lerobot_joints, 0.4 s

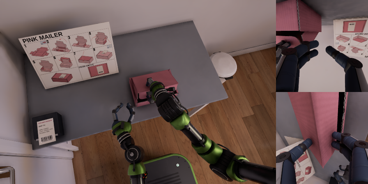R joints -36 7 111 -33 -62 -142, 567 37 892, 41 10 -91, -91 2 -41, 42, tips 0 -30 145, 12 30 146, -12 28 146. L joints -10 -26 117 -72 -30 -29, 523 173 875, 91 -35 -24, 38 92 8, 15, tips 0 17 145, 12 -15 146, -12 -15 147. Torso joints 563. Base. Camera 269 222 1770, 32 -14 -94, -27 -96 5
{"right_j1.pos": -35.6, "right_j2.pos": 7.4, "right_j3.pos": 110.7, "right_j4.pos": -32.5, "right_j5.pos": -61.6, "right_j6.pos": -142.2, "right_grip.pos": 33, "right_thumb_x.pos": 0.0, "right_thumb_y.pos": -30.1, "right_thumb_z.pos": 145.3, "right_index_x.pos": 11.5, "right_index_y.pos": 29.8, "right_index_z.pos": 146.5, "right_middle_x.pos": -11.5, "right_middle_y.pos": 28.1, "right_middle_z.pos": 146.4, "left_j1.pos": -9.6, "left_j2.pos": -25.5, "left_j3.pos": 117.3, "left_j4.pos": -72.0, "left_j5.pos": -30.3, "left_j6.pos": -29.4, "left_grip.pos": 12, "left_thumb_x.pos": 0.0, "left_thumb_y.pos": 16.9, "left_thumb_z.pos": 145.5, "left_index_x.pos": 11.5, "left_index_y.pos": -15.5, "left_index_z.pos": 146.2, "left_middle_x.pos": -11.5, "left_middle_y.pos": -15.4, "left_middle_z.pos": 146.6, "t1.pos": 562.9, "forward.pos": 0.0, "left.pos": 0.0, "turn_left.pos": 0.0}

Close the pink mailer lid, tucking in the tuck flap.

{"right_j1.pos": -38.5, "right_j2.pos": 1.2, "right_j3.pos": 109.9, "right_j4.pos": -44.2, "right_j5.pos": -51.0, "right_j6.pos": -131.8, "right_grip.pos": 21, "right_thumb_x.pos": 0.0, "right_thumb_y.pos": -28.4, "right_thumb_z.pos": 145.3, "right_index_x.pos": 11.5, "right_index_y.pos": 27.4, "right_index_z.pos": 146.2, "right_middle_x.pos": -11.5, "right_middle_y.pos": 26.5, "right_middle_z.pos": 146.6, "left_j1.pos": -9.6, "left_j2.pos": -25.5, "left_j3.pos": 117.2, "left_j4.pos": -71.9, "left_j5.pos": -30.3, "left_j6.pos": -29.4, "left_grip.pos": 12, "left_thumb_x.pos": 0.0, "left_thumb_y.pos": 16.9, "left_thumb_z.pos": 145.5, "left_index_x.pos": 11.5, "left_index_y.pos": -15.0, "left_index_z.pos": 146.3, "left_middle_x.pos": -11.5, "left_middle_y.pos": -15.8, "left_middle_z.pos": 146.8, "t1.pos": 562.9, "forward.pos": -0.1, "left.pos": 0.0, "turn_left.pos": 0.0}
